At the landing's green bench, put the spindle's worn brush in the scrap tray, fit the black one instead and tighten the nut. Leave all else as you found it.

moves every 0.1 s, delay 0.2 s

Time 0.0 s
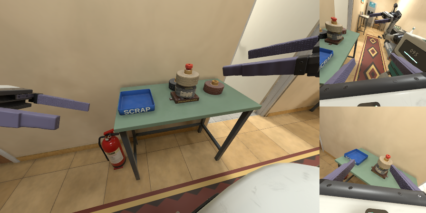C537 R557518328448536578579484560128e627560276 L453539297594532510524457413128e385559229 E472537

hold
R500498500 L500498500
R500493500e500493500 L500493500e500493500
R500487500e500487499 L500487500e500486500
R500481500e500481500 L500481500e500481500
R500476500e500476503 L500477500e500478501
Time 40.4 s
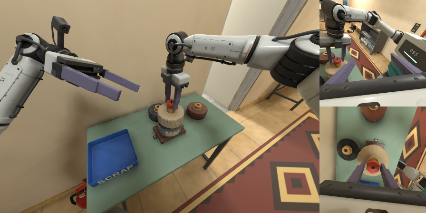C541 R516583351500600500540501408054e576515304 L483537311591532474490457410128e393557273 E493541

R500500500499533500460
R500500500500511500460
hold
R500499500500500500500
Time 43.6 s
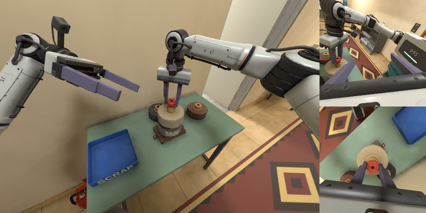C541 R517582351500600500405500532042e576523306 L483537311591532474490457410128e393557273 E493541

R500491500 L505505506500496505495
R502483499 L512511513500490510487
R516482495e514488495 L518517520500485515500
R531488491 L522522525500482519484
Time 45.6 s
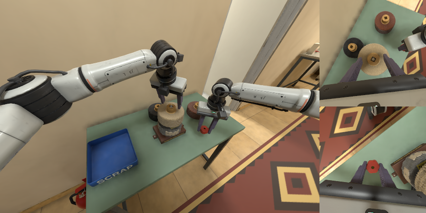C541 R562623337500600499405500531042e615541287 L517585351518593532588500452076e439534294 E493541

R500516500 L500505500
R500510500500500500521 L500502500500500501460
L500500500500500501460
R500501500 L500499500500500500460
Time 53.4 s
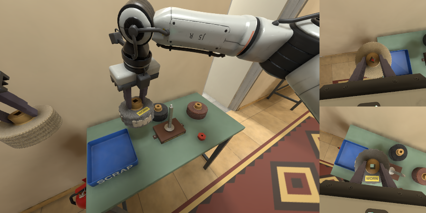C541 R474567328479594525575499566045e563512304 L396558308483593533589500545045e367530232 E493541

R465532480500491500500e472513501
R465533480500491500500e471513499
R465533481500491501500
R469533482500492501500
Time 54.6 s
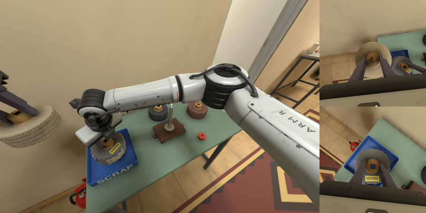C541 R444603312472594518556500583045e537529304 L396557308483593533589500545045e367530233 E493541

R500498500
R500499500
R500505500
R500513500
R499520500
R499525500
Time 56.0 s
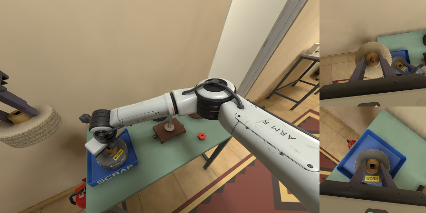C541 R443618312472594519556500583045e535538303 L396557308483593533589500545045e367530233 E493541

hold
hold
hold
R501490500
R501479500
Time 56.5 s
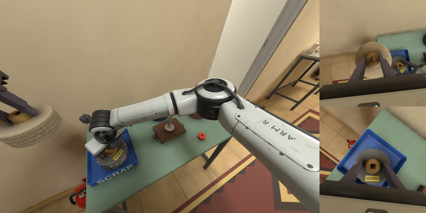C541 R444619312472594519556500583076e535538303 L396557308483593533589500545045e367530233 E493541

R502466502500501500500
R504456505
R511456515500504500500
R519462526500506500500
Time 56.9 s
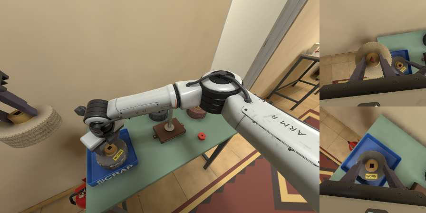C541 R445604313472594520557500582076e538530304 L396557308483593533589500545045e367530233 E493541

R525468534500507500500
R527472537500508500500
R527474538500509500500
R528475538500509500500
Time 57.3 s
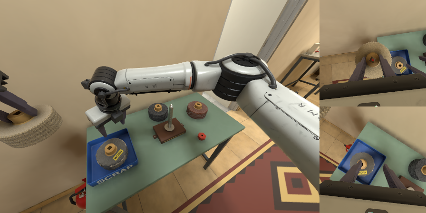C541 R454589327474594523565500576076e547523305 L396557308483593533589500545045e367530233 E493541

R529476539501508500500
R530478540501509500500
R530482541500510500500
R531486542500509500500
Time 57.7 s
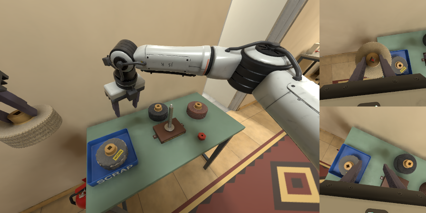C541 R466580342476594526574500568076e554520306 L396557308483593533589500545045e367530233 E493541

R531491542501509500500
R532496543501510500500
R531504542501510500500
R531513541501510500500
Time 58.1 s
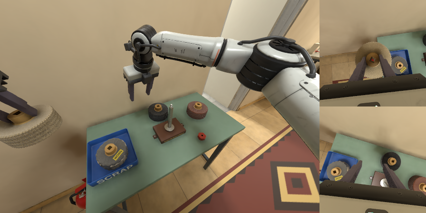C541 R481574363481594529584500555076e559519306 L396557308483593533589500545045e367530233 E493541

R528524537501509501500
R523534532501508501500
R518541526501506500500
R514544520501505500500
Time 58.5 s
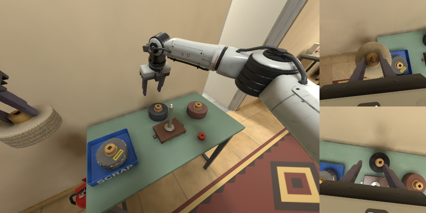C541 R494585379484593532591501542076e560525307 L396557308483593533589500545045e367530233 E493541

R512540516501504500500
R510532513
R506521508501501500500
R502511504
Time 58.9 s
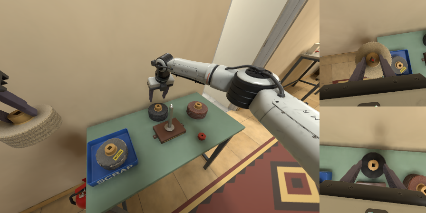C541 R499602387486593533593501537076e559535308 L396557308483593533589500545045e367530233 E493541

R501504501
hold
hold
hold
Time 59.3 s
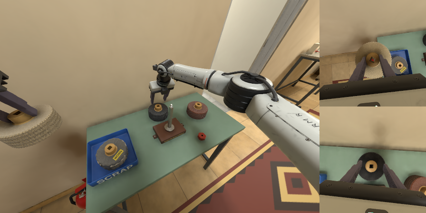C541 R500605388486593534593500537076e558536308 L396557308483593533589500545045e367530233 E493541

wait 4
R499509499
R498520498500499500500
R498528498
R499530499
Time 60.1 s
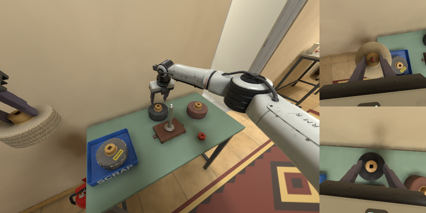C541 R500608387486593534593500537076e558539308 L396557308483593533589500545045e367530233 E493541

R500523499
R501513500
R501505500
hold
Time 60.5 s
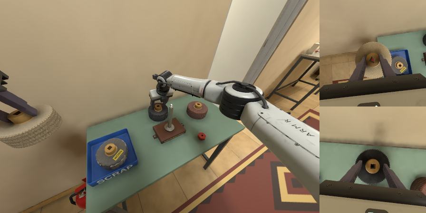C541 R499618387486593534593500538076e557544307 L396557308483593533589500545045e367530233 E493541

hold
R500499500500500500460
R500499500500500500460
R500500500500500500460
R500500500500500500460
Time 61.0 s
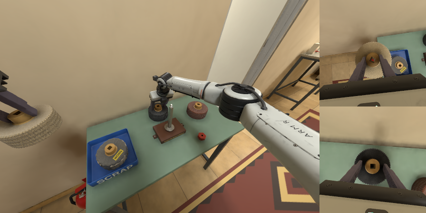C541 R499619387486593534593500538075e557544307 L396557308483593533589500545045e367530233 E493541

R500500500500500500460
R500500500500500500490
R500500500500500500490
R500500500500500500490
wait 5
R500490500
R500479500
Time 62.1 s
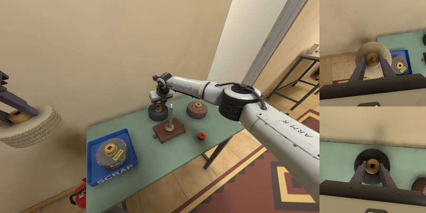C541 R499619387486593534593500538045e557544307 L396557308483593533589500545045e367530233 E493541

R500463500
R500451499
R500446500
R499446500
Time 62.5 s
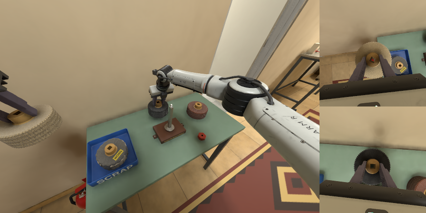C541 R499605387486593534593500538045e559536308 L396557308483593533589500545045e367529233 E493541

R500446500
R500446500
R500446500
R500447498
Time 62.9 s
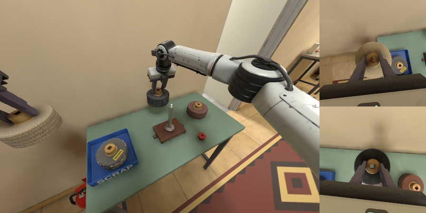C541 R499581387486593534593500538045e557525307 L396557308483593533589500545045e367530233 E493541

R506454488
R512463476501501500500e532475495
R519478465
R521491456499501500500
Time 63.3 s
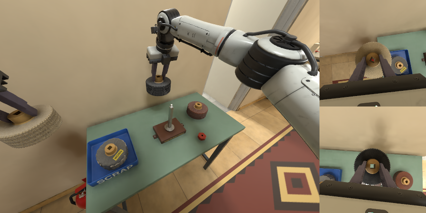C541 R502561382486593535593500537045e562514305 L396558308484593533589500545045e367530232 E493541

R523500453
R523503453499501500500
R521505458
R517508465499501500500
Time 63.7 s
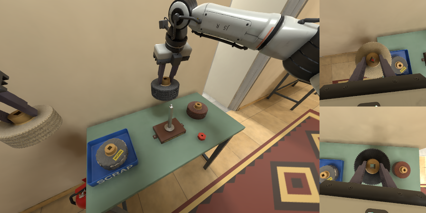C541 R511560362487593535593500536045e584511301 L396558308484593533589500545045e367530232 E493541

R510508477
R505506488
R502503495
hold
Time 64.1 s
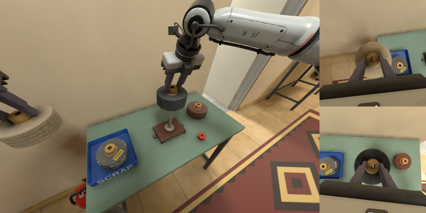C541 R516563352487593535594500535045e593512298 L396558308483593533589500545045e367530232 E493541

hold
hold
R500506500
R500512500
R500516499
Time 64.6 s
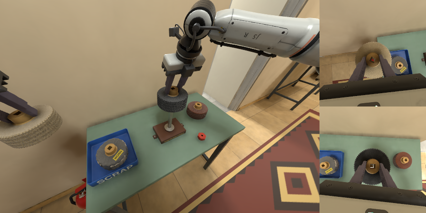C541 R516563351487593535594500535045e593512298 L396558308483593533589500545045e367530232 E493541

R501519499
R501527500
R500535500
R500541500
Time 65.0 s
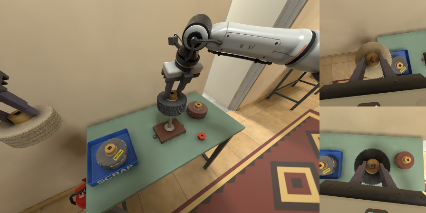C541 R516570351487593535594500535045e594515298 L396558308483593533589500545045e367530232 E493541

R500544499e501517503
R500546499e500517503
R500545500e500519503
R500540500499500500500e498517503
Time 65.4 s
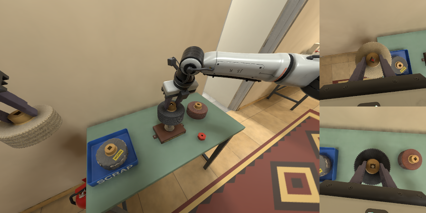C541 R516591351487593535594500535045e595525300 L396558308483593533589500545045e367530232 E493541

R500533499
R500522499
R500513500500500500531
hold
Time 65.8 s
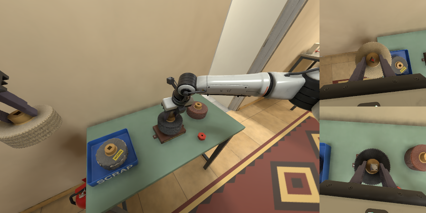C541 R516608351487593534594500535045e594531301 L396557308483593533589500545045e367530232 E493541

hold
hold
hold
hold
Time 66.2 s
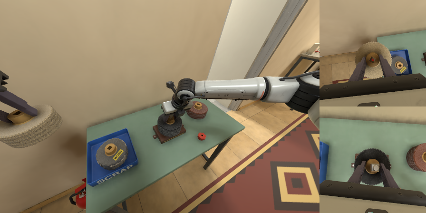C541 R516610351487593534594500535073e594532301 L396557308483593533589500545045e367530233 E493541

hold
hold
R500491500 L509499503500502500500
R500478500 L520499507500505500500
R500463500 L533500512500508501500
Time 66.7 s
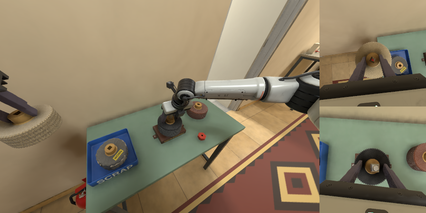C541 R516609351487593534594500535076e594531301 L396557308483593533589500545045e367529234 E493541

R501452500 L542500515500510500500
R502447499 L548500517500511500500e512492533
R504447498500499500500 L550500518500512500500
R512452497500493499500 L550500518500512500500
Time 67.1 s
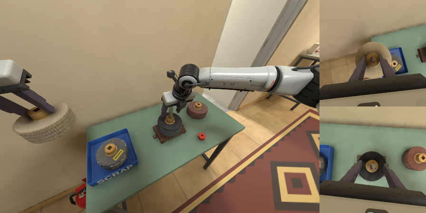C541 R516592351487593534594500535076e595523300 L412558314488593535594500533045e371527247 E493541

R521461494499484497497 L549500518500512499500
R532479490497472495500 L550499518501512500500
R541497487496461493500 L550500518501512500500
R547509486496454492496e531509480 L550500518500512500500
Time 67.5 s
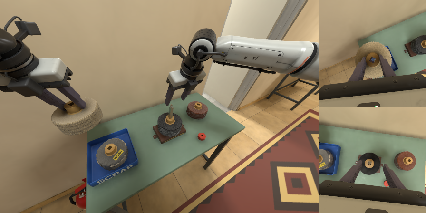C541 R523573349484594531586498551076e603518294 L434558322494593536599500515045e381525263 E493541

R548512486496452492495 L549500518500512500500
R546515485496451492500 L549500517501512500500
R543519486497450492500 L549500517501512499500
R538524488499451492500 L549500518500512499500
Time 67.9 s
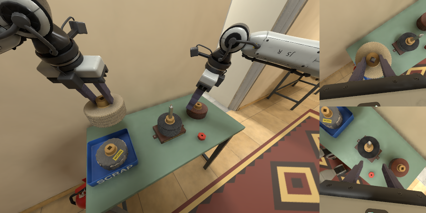C541 R544576343480597512533495594068e615523286 L456559330500593537600501497045e394523277 E493541

R532530490500451492500 L549500518500512500500
R525539494501451492500 L549500517501512500500
R517546497502452493500e499511502 L549499517501512500500
R508550498503453494500 L549499518501512499500e538495514
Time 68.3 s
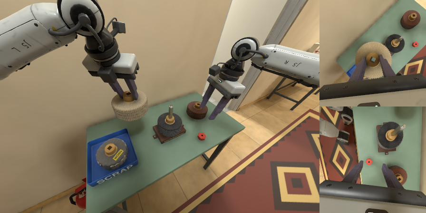C541 R559588338488599498459497591068e618530284 L478559337507593535598501479045e411522286 E493541

R503551500504456495500 L549500518501512499500e538493511
R501547501504466497500 L549500517501512500500e541496509
R501540500502477498500 L547500516501511500500
R500525500501488499500 L539502514501508499500
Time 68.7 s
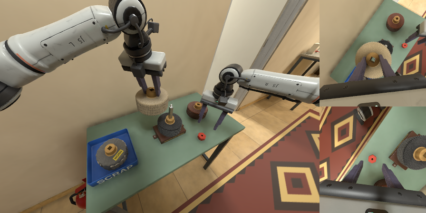C541 R563611337498600498411500545068e617535286 L500560345514593534592501461045e429521292 E493541

R500513500 L528505511501504499500
R499504500501500500500 L517506507
R500501500 L509504503
L503501501500501500500
